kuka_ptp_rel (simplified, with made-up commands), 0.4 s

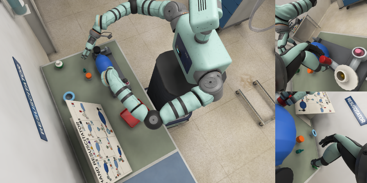R joints 40 55 -22 104 79 -60 -4, 584 -223 137, 43 2 -90, 56 78 28, 57, tips 12 5 104, 20 74 105, 5 74 105. L joints 77 29 -60 84 114 -78 -12, 478 -56 104, 0 2 -100, 13 99 2, 31, tips 13 -17 105, 20 -61 105, 5 -60 105. Torso joints 236. Base. Camera 575 465 1156, -19 -34 -92, -95 30 8

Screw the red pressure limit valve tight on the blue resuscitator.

R: PTP_REL {A1 0.03, A2 -0.11, A3 -0.07, A4 -0.20, A5 -0.01, A6 0.05, A7 -0.14}
R: GRIP(56.9)
L: PTP_REL {A1 2.37, A2 3.46, A3 -7.76, A4 17.32, A5 -36.30, A6 -0.48, A7 72.10}
L: GRIP(30.6)
L: SET_thumb({thumb_x 0.6, thumb_y -1.7, thumb_z 0.0})
